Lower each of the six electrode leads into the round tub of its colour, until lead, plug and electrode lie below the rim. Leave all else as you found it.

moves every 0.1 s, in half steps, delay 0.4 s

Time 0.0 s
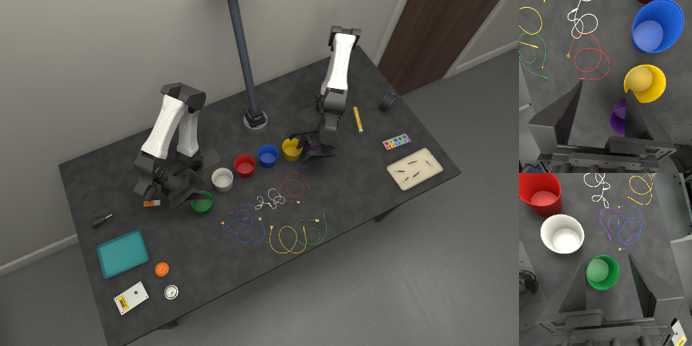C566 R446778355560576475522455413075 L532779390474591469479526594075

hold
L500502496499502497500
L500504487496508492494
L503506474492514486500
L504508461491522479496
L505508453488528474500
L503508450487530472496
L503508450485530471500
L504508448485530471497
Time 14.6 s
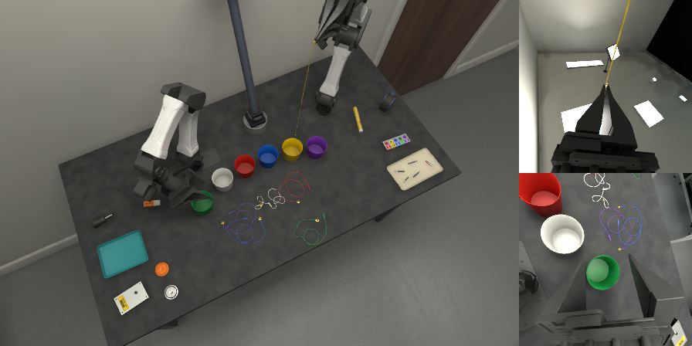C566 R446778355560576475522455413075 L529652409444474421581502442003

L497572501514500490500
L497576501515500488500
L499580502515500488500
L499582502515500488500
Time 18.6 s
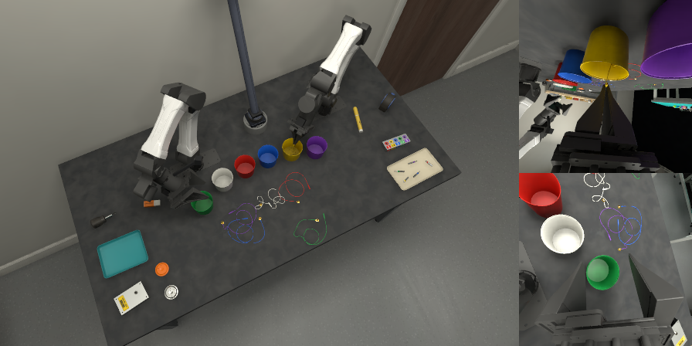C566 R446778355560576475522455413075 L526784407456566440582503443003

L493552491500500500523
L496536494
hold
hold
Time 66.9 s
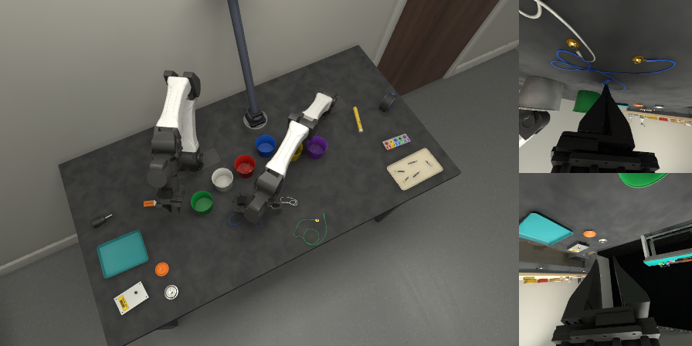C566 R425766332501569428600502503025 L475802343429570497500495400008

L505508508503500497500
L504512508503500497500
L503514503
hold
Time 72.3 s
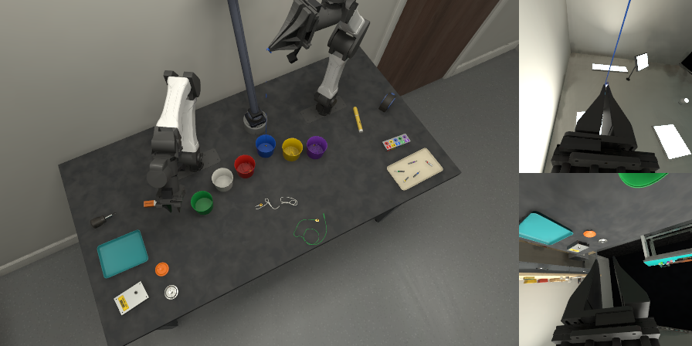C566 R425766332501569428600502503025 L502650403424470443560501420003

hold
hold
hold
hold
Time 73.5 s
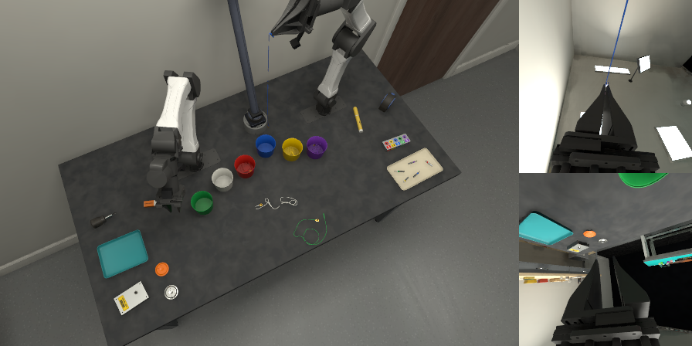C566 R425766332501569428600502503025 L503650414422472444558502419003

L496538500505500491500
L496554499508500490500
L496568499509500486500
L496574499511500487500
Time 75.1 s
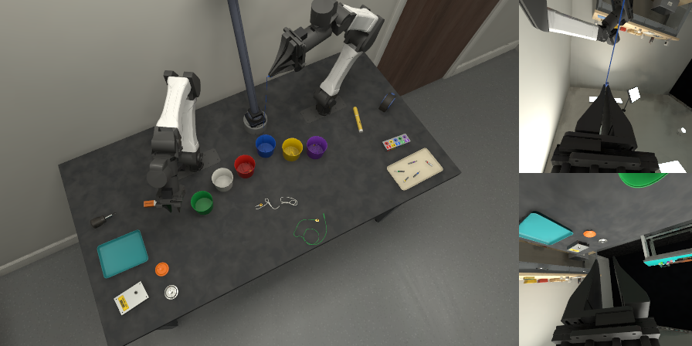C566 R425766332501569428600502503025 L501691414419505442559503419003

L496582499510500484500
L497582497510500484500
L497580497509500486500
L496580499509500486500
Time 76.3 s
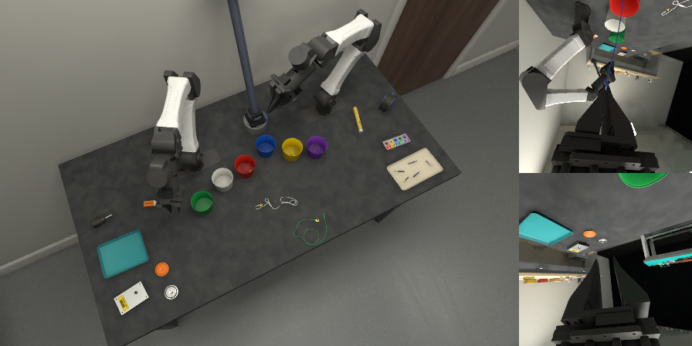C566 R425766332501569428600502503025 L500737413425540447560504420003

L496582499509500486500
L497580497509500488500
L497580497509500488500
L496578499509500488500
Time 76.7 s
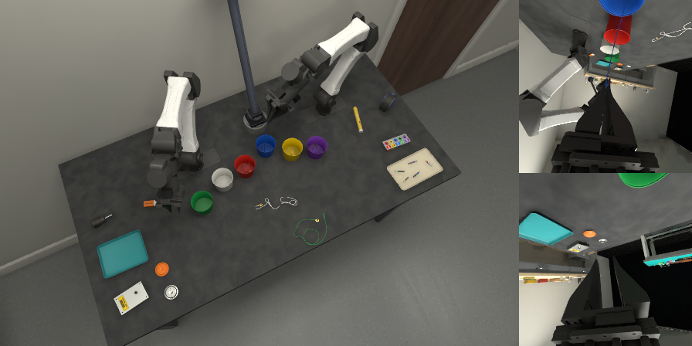C566 R425766332501569428600502503025 L499753413429550450560504420003

L499572497509500488500
L501564498505500491500
L501546498502500494500
L501530498501500496500
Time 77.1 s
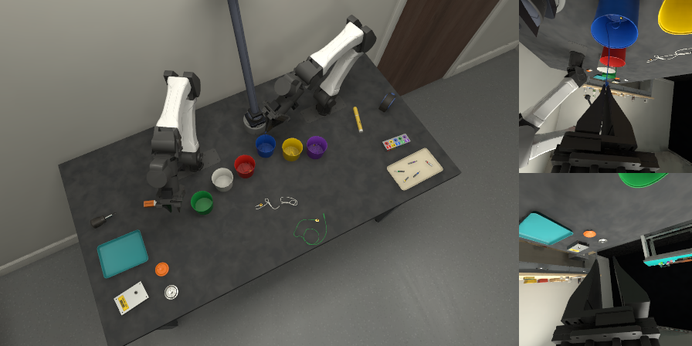C566 R425766332501569428600502503025 L498768413434558453560504420003

L501516498
L500508500501500498500
L500502500
hold
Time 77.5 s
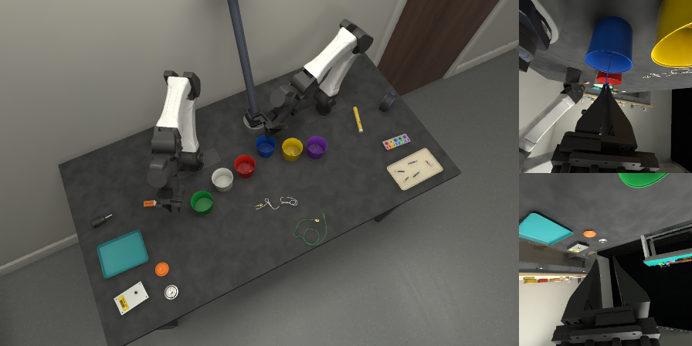C566 R425766332501569428600502503025 L498780412437564456560504420003

hold
hold
hold
hold
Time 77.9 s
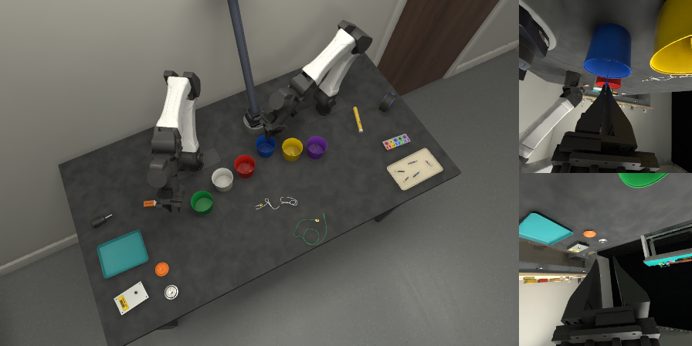C566 R425766332501569428600502503025 L498782412438565456561504421003

hold
hold
hold
hold
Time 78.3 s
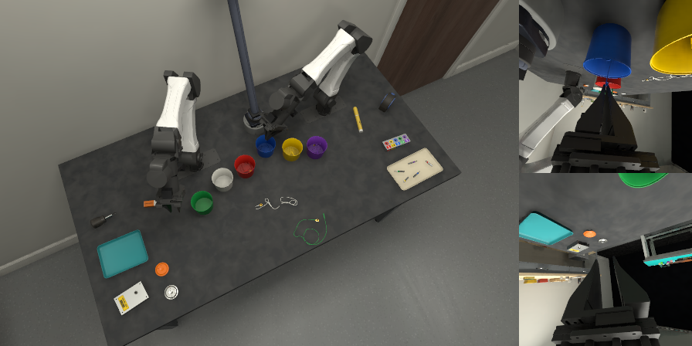C566 R425766332501569428600502503025 L498782412438565456561504420003

hold
hold
hold
hold
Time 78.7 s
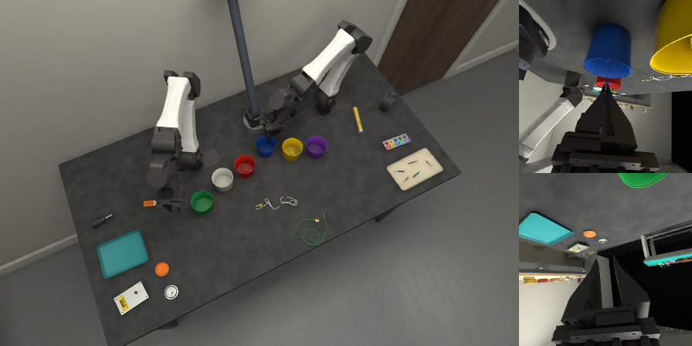C566 R425766332501569428600502503025 L498782412438565456561504420003

hold
hold
hold
hold
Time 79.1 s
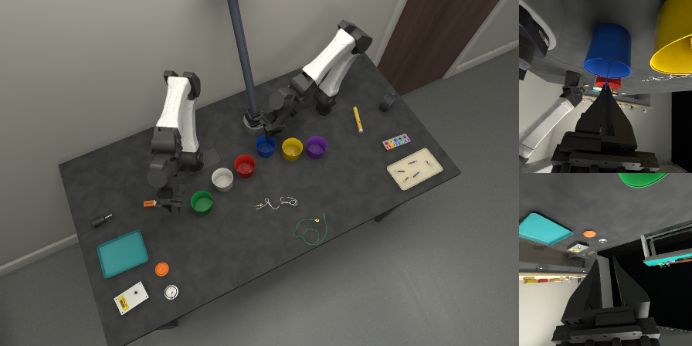C566 R425766332501569428600502503025 L498782412438565456561504420003

hold
hold
hold
hold
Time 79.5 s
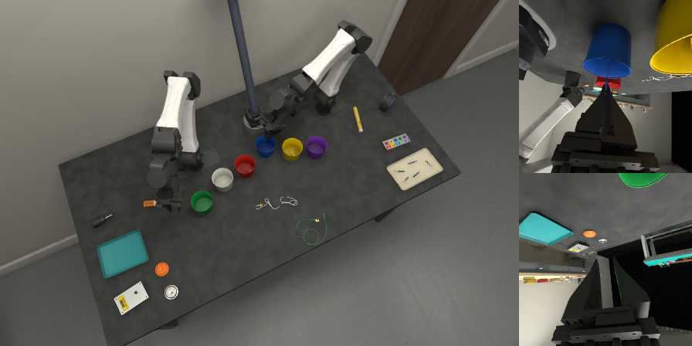C566 R425766332501569428600502503025 L498782412438565456561504420003

hold
hold
hold
hold
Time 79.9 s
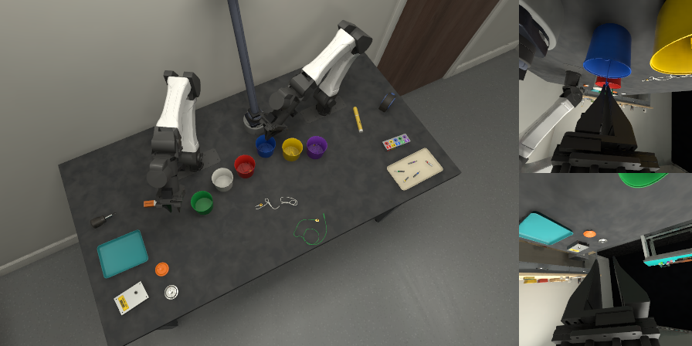C566 R425766332501569428600502503025 L498782412438565456561504420003

hold
hold
hold
hold
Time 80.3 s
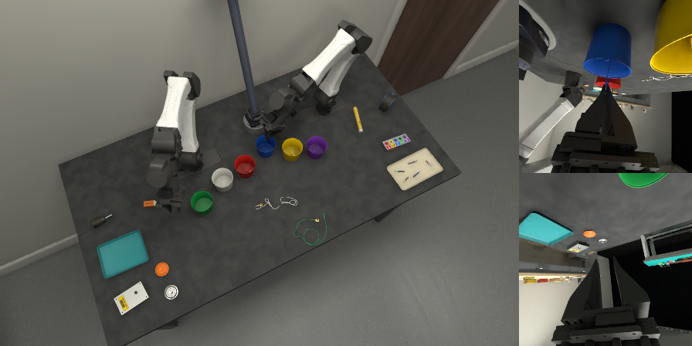C566 R425766332501569428600502503025 L498782412438565456561504420003

hold
hold
hold
hold
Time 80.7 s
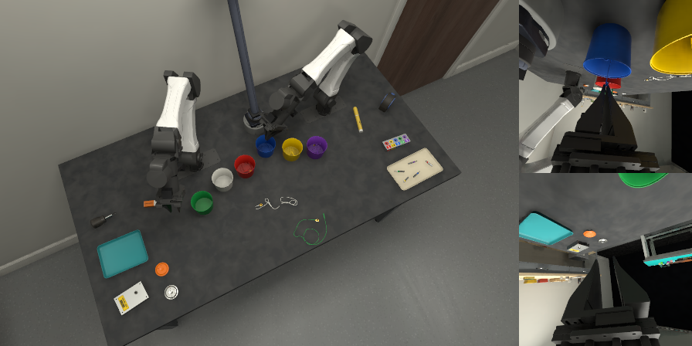C566 R425766332501569428600502503025 L498782412438565456561504420003

hold
hold
hold
hold
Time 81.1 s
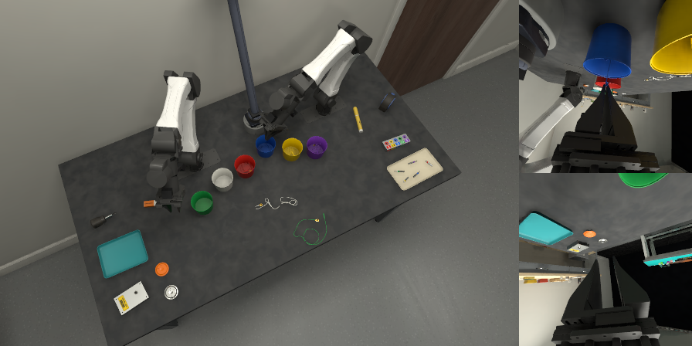C566 R425766332501569428600502503025 L498782412438565456561504420003

hold
hold
hold
hold
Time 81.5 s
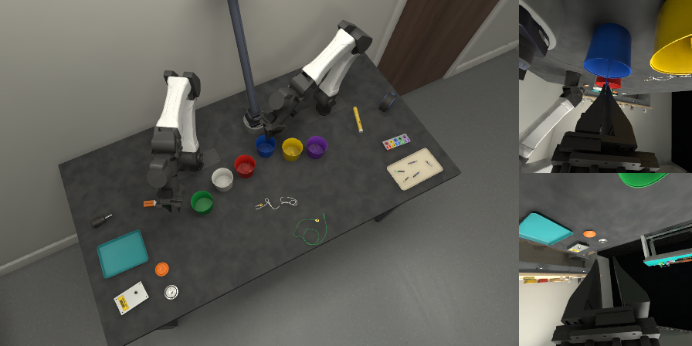C566 R425766332501569428600502503025 L498782412438565456561504420003

hold
hold
hold
hold
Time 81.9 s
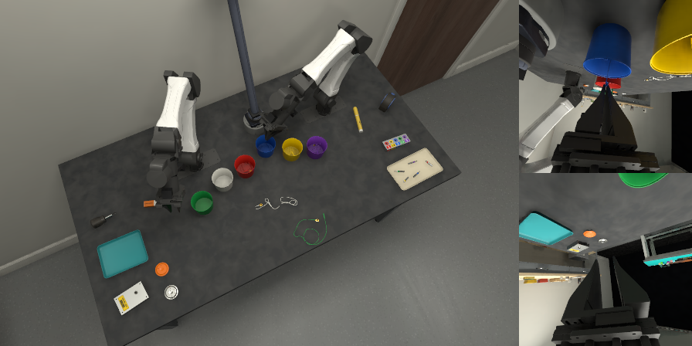C566 R425766332501569428600502503025 L498782412438565456561504420003

hold
hold
hold
hold
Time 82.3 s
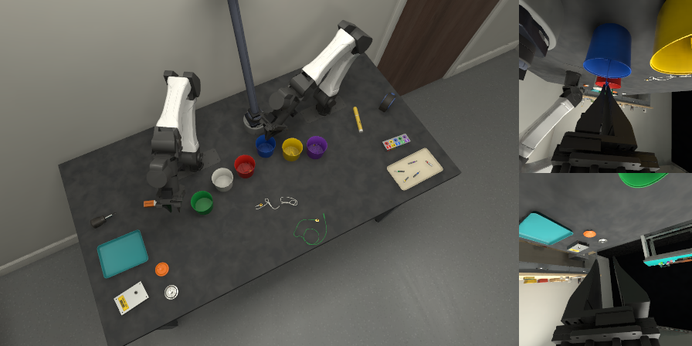C566 R425766332501569428600502503025 L498782412438565456561504420003

L497528497
L491554495
L491564495
L492556493500500500523
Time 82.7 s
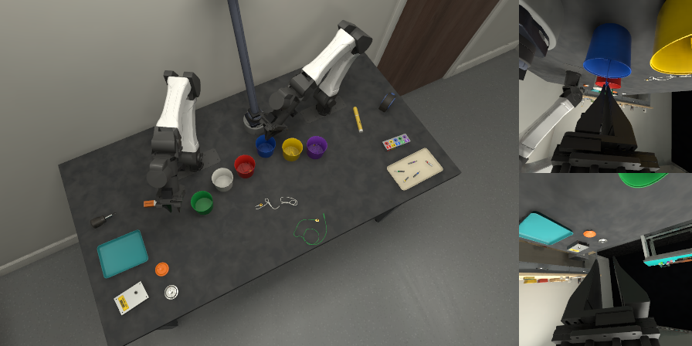C566 R425766332501569428600502503025 L498782412438565456561504420003

L493536495
L496516499
hold
L500502500
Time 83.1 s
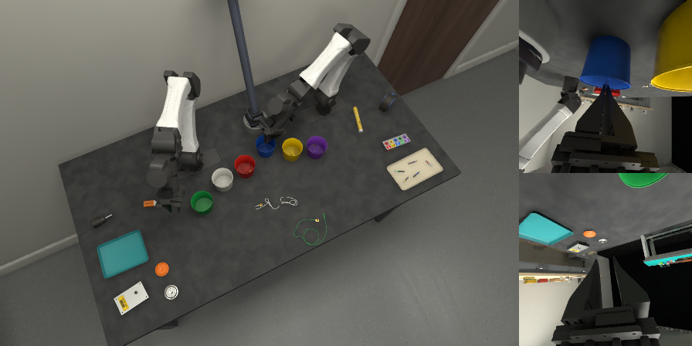C566 R425766332501569428600502503025 L497790412438565456560504420003

hold
hold
hold
hold
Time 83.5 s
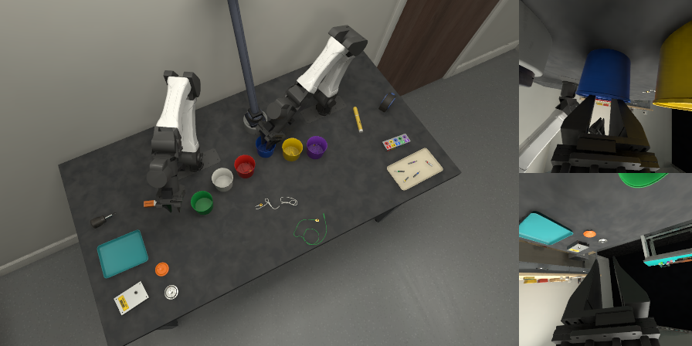C566 R425766332501569428600502503025 L496794411438565456560504420026

hold
hold
hold
hold
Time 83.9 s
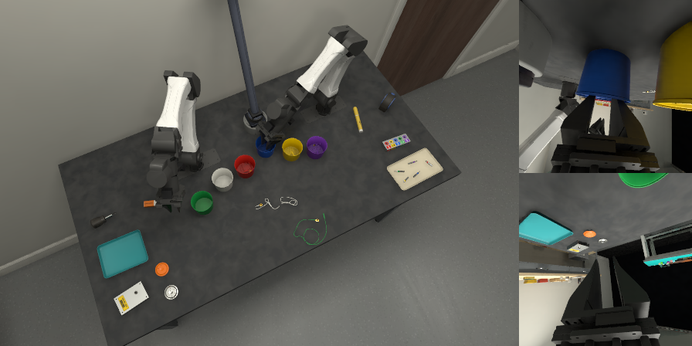C566 R425766332501569428600502503025 L496794411438565456560504420026

hold
L500498500
L500482500500496500500
L500462500500494500500
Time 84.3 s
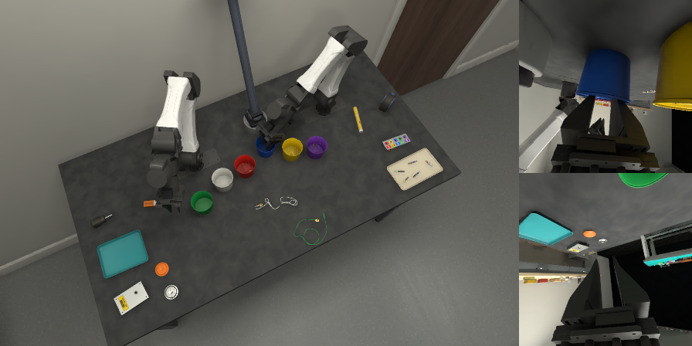C566 R425766332501569428600502503025 L496794411438565456560504420026

L500432496499488502500
L500414489499482502500
L503412469500474500500
L507426447502466501500
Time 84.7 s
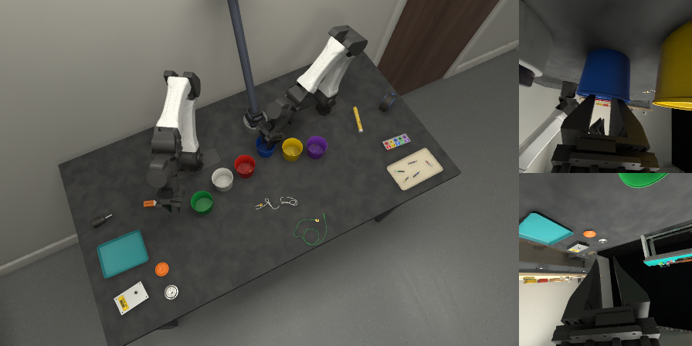C566 R425766332501569428600502503025 L496794411439566456561504421026

L509460422502462501500
L513492402501458503500
L513514390502456501500
L512522387501456503500
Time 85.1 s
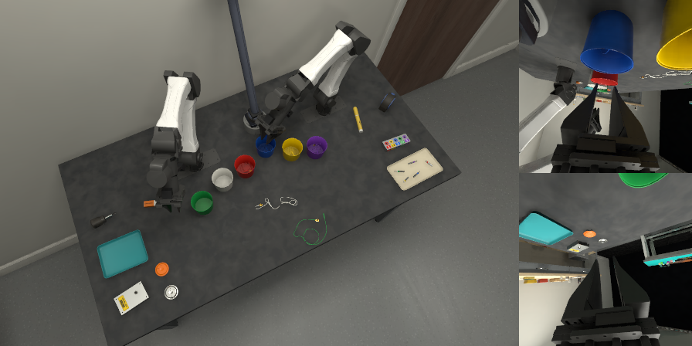C566 R425766332501569428600502503025 L496779408443565449569504428026

L512526387499456502500
L513526390499456502500
L513526390502456501500
L514528392502458501500
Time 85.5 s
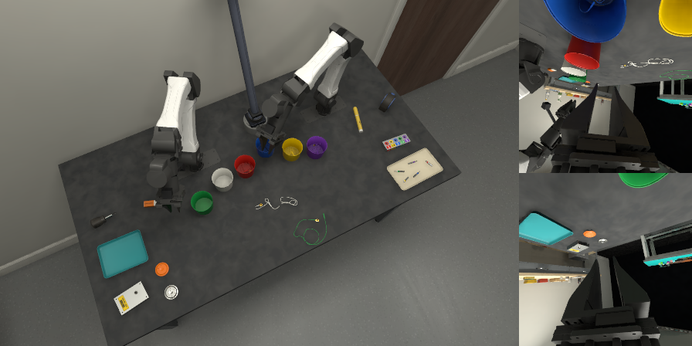C566 R425766332501569428600502503025 L498776392458565437585505448026

L514530405501462503500
L513534424500466500500
L510536450500472500500
L508536473500480500500
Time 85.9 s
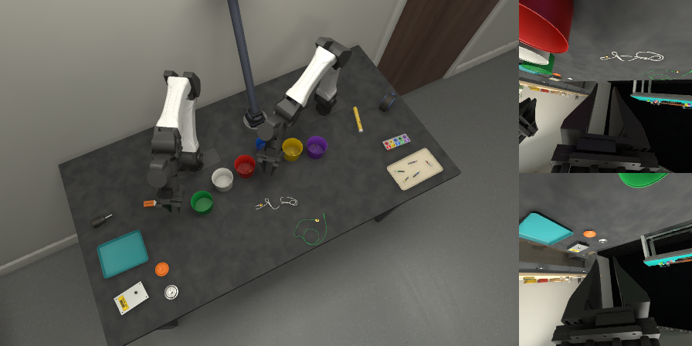C566 R425766332501569428600502503025 L500780371476565428596506474026

L503526491
hold
L501504498500498500500
L501502498
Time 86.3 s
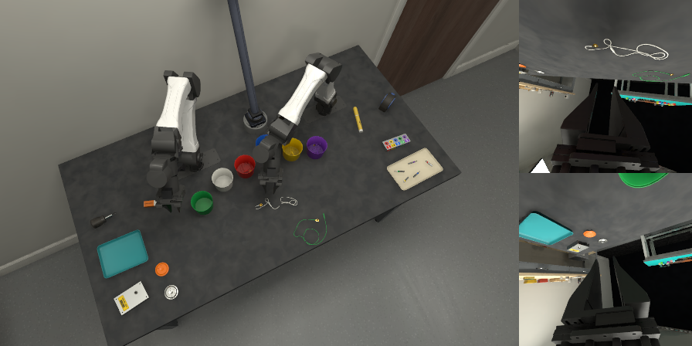C566 R425766332501569428600502503025 L502786356492565425600507496026

hold
hold
hold
hold
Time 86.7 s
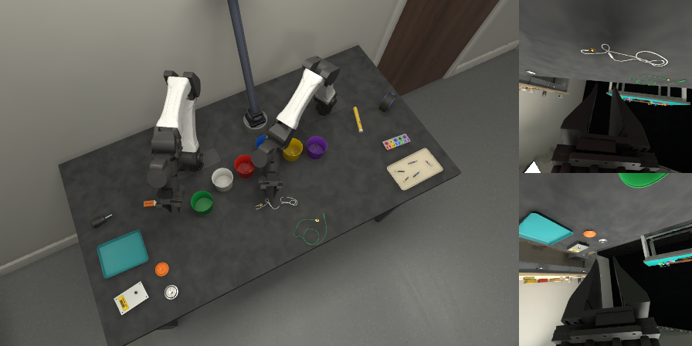C566 R425766332501569428600502503025 L502790355496565425600507500026

hold
hold
hold
hold
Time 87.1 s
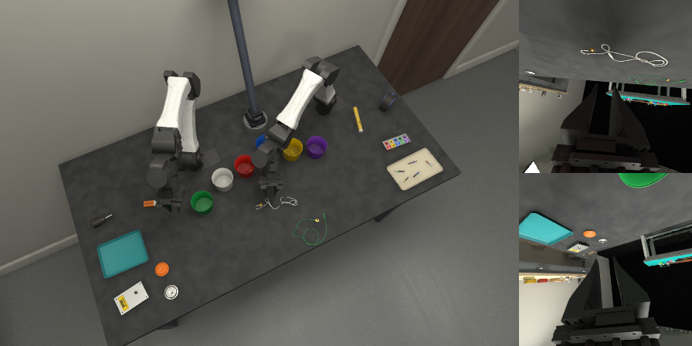C566 R425766332501569428600502503025 L502790355496566425600507501026

hold
hold
hold
L501514496502498501500
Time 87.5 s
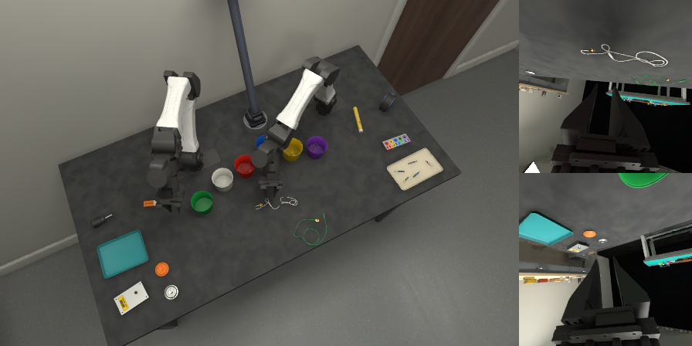C566 R425766332501569428600502503025 L502790355496566425600507501026

L502530490504498500500
L504546484506498500500
L507554481506498500500
L506554483506500500500
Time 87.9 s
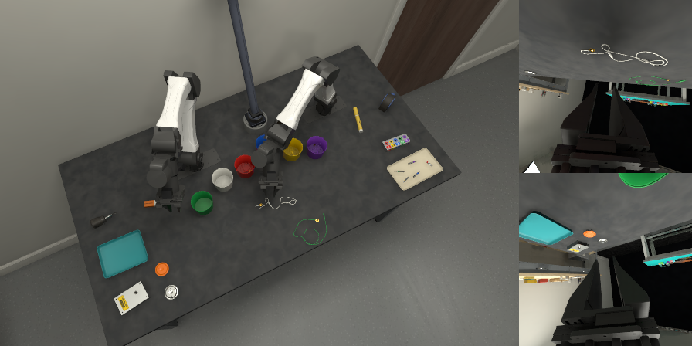C566 R425766332501569428600502503025 L502790355496566425600507501026

L502548488504500500500
L500538494
L499532497
L498520499
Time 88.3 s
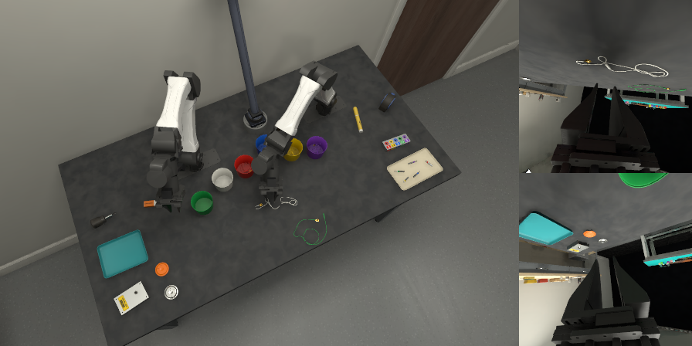C566 R425766332501569428600502503025 L503797352497568427600507502026

hold
L498510499502500501475
hold
hold
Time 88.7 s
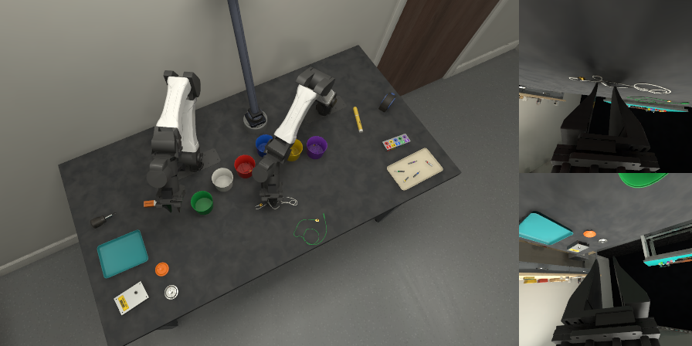C566 R425766332501569428600502503025 L504805351497570428600506502026

hold
hold
hold
L500492504499506502500
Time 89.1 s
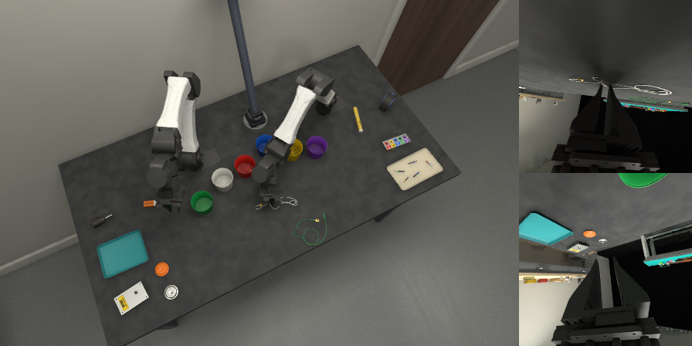C566 R425766332501569428600502503025 L504805350498569428600506503003

L499472504496512500500
L498438506494520500500
L495410502489526500500
L493390502489530500500
L492380499489532500500
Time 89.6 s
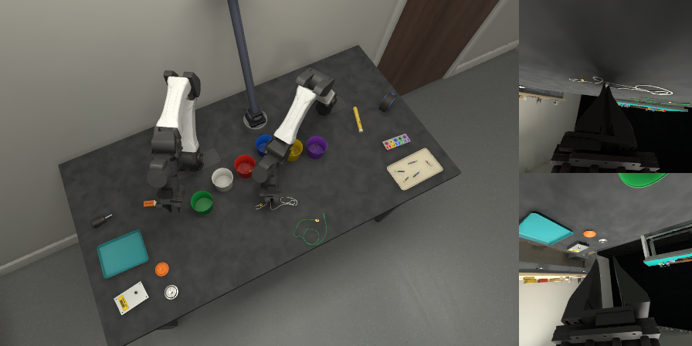C566 R425766332501569428600502503025 L504804350497569428600507502003

L491376501487532500500
L492378504487532501500
L494380504489532500500
L492380504493530502500
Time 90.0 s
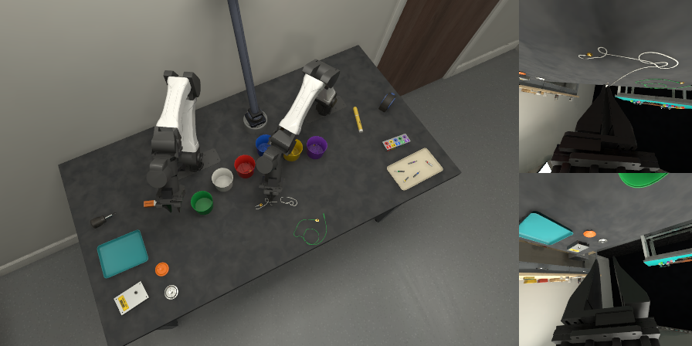C566 R425766332501569428600502503025 L503790351485565425599506486003

L492384505494522500500
L492386505493516502500
L492382505492508504500
L487382506489504507500
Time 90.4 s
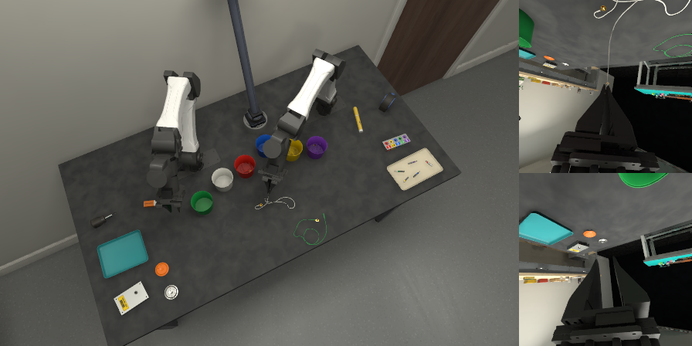C566 R425766332501569428600502503025 L501767351469558425594505466003

L490384505485500507500
L489384507479500509500
L491384507474500514500
L492382505468500516500
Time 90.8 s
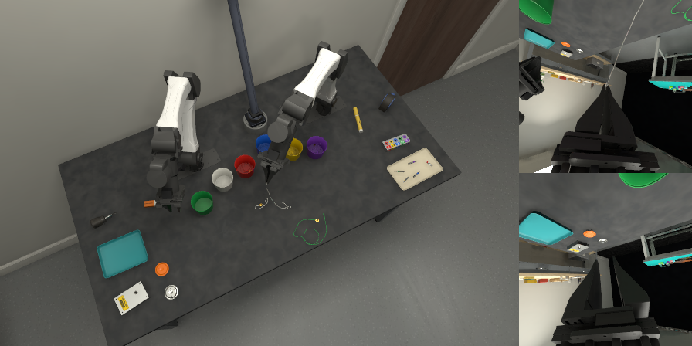C566 R425766332501569428600502503025 L499744352460554426589505455003

L492382505466500517500
L492380505463500518500
L493382506463500518500
L496380505461500518500
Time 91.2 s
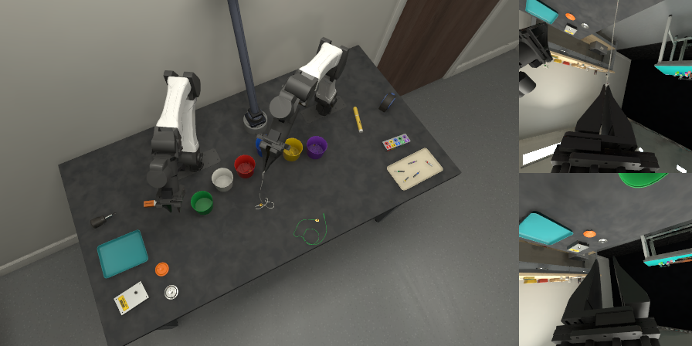C566 R425766332501569428600502503025 L497722353456541420589504454003

L501378503461500520500
L503376503461500520500
L488380515463504518500
L471384528463510518500
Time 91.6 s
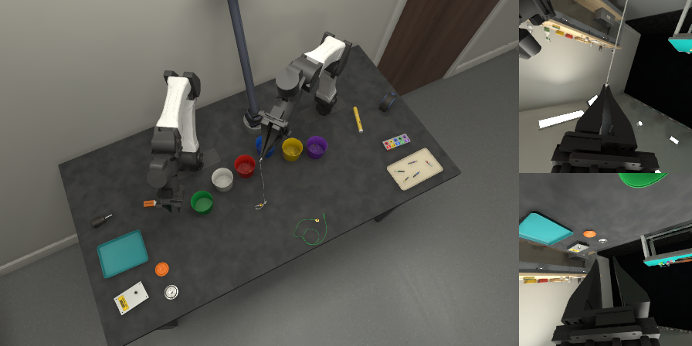C566 R425766332501569428600502503025 L496701354453517413588504453003

L455394537465516519500
L448404538467518520500
L447416540470518517500
L448430538476516514500
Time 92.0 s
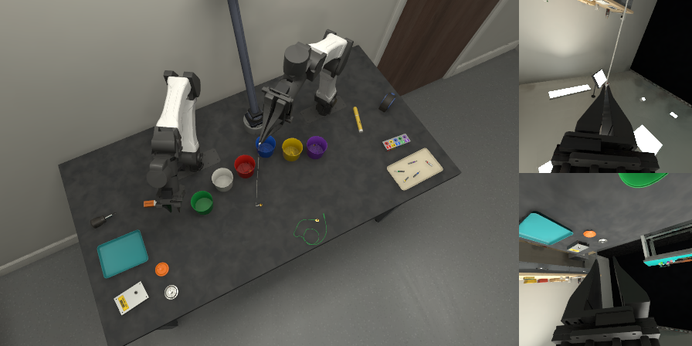C566 R425766332501569428600502503025 L495678355452490413587503451003

L450444537481514512500
L452458533485514512500
L452470533488516508500
L447480534491516507500
